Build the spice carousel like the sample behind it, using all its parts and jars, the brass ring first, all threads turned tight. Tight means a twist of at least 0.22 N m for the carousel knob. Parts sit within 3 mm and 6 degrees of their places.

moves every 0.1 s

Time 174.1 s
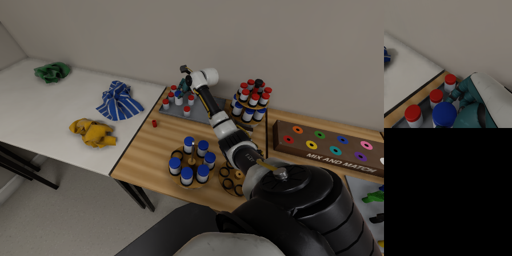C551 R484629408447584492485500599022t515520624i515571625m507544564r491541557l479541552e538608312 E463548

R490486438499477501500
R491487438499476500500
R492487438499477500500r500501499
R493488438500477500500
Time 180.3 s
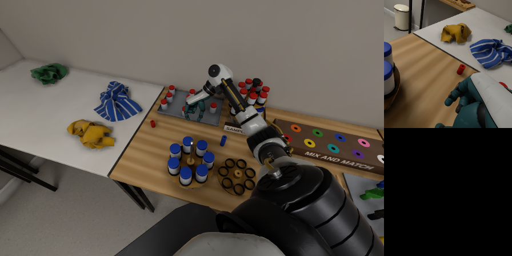C551 R503632368497594467400499507018t515523624i515570625m506543574r490540566l479539560e559601311 E463548

B509522449
B511527437
B513530430
B513531426
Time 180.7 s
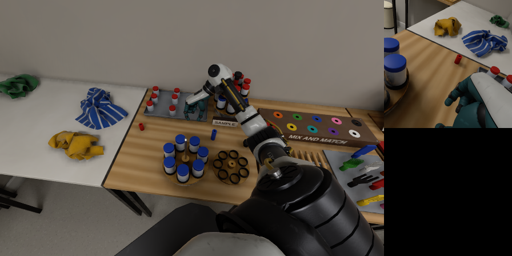C551 R503631368497595468400500507018t515523624i515570625m506543574r490540566l479539560e559601313 E463548

B514531426
B513529429
B511526437
B509522447
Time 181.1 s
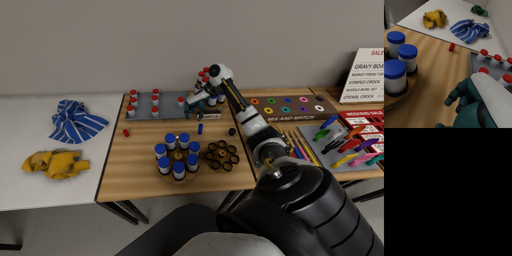C551 R504632368497595467400500507018t515523624i515570625m506543574r490540566l479539560e560601313 E463548

B507517460
B504511475
hold
hold
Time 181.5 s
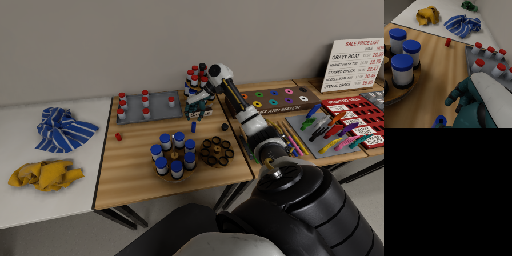C551 R504632368497594467400500507018t515523624i515570625m506543574r490540566l479539560e560601313 E463548

hold
hold
hold
R498506498
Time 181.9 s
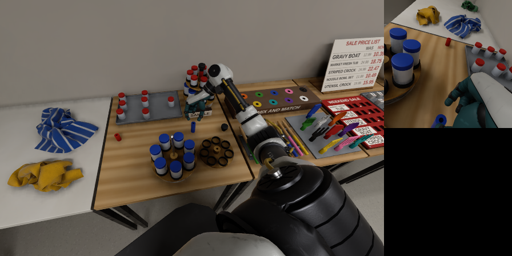C551 R503632368497594467400500507018t515523624i515570625m506543574r490540566l479539560e559601312 E463548

R499514499
R500520500
R500519500
R500514499500500499500
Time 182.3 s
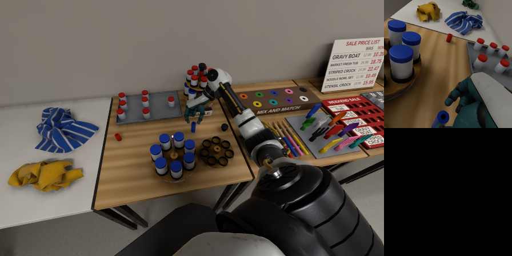C551 R503638369497594467400500507018t515523624i515570625m506543574r490540566l479539560e557603311 E463548

R500508498
hold
R500500498
hold
Rt500506500i500495500
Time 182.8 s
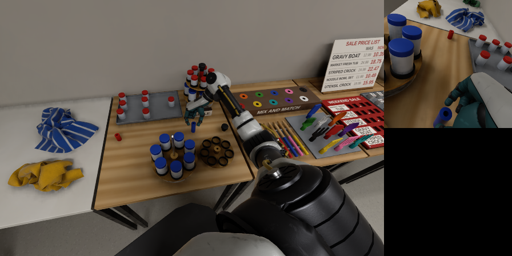C551 R504641368498594467400500507018t515523624i515570625m506543574r490540566l479539560e556604311 E463548

hold
Rt500505500i500495500
Rt500505500i500495500
Ri500495500
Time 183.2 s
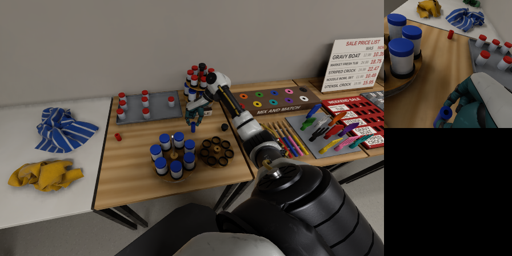C551 R504641368498594467400500507009t515529625i515564626m506543574r490540566l479539560e556604311 E463548

Rt499500500i500499500
Rt500504498i500495498m500500499r500500499l500500499
Rt501506498i501494498m500500497r500500497l500500497
R498490496t501507498
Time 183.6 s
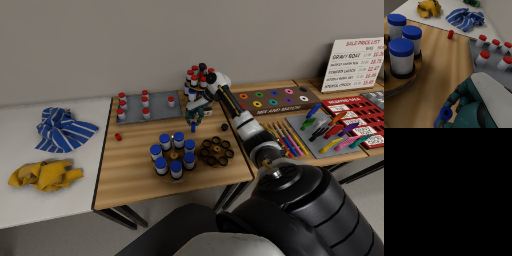C551 R504641368498594467400500507008t515530624i515562625m506544573r490540565l479539558e556604311 E463548

R496477492m500500497r500500497l501500497
R493463484500499500500m500500497r500500497
R489454476500498500500m500500497r500500497l500501498
R485451470500498500500
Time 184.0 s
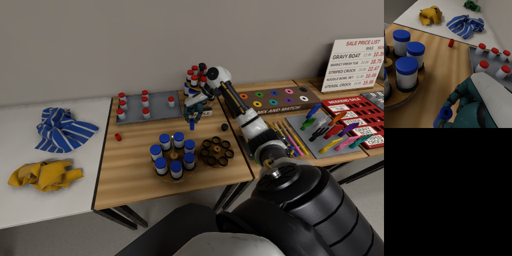C551 R502632365498595467400500507008t515530624i516563625m507544570r490540562l479539556e561602311 E463548

R483450467500498500500m500500497r500501498l500501498
R482451466500498500500
R483451465500497500500
R483453465500497501500
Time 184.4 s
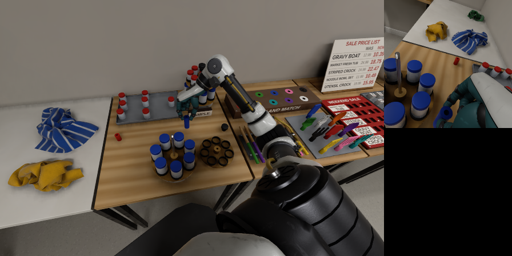C551 R495612352500595468400501503008t515530624i516563625m507544567r490541559l479541553e566598312 E463548

R482453463499497501500
R481455462499497500500
R480455461
R481460465500498500500
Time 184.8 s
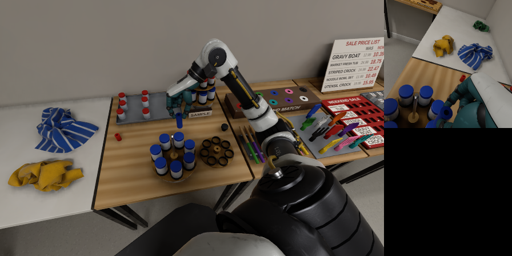C551 R488595338501595468400500500008t515530624i516563625m507544566r490541559l479541553e564595315 E463548

R484468471
R488480481
R494490490499499500500
hold
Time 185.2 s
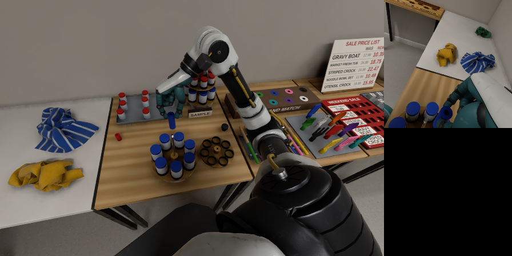C551 R484587330501595468400500498008t515530624i516563625m507544566r490541559l479541553e558595318 E463548

hold
hold
R500498491501500501500
R500498484501500502500
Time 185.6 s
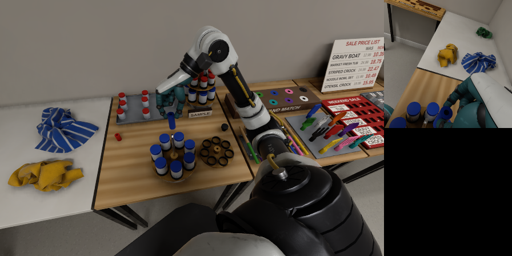C551 R484587329501595468400500498008t515530624i516563625m507544566r490541559l479541553e558595318 E463548

R501498481501500503500
R501499484
R501500489500500502500
R500501493
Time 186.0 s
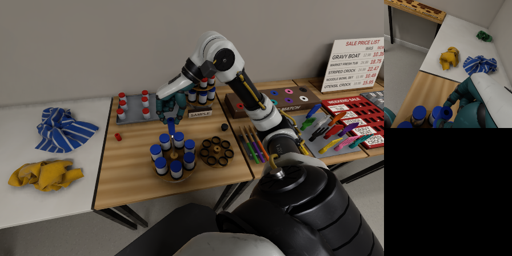C551 R484587324498595469400497498008t515530624i516563625m507544566r490541559l479541553e566592316 E463548

R499502497
R499502498
R499504499
R499506499
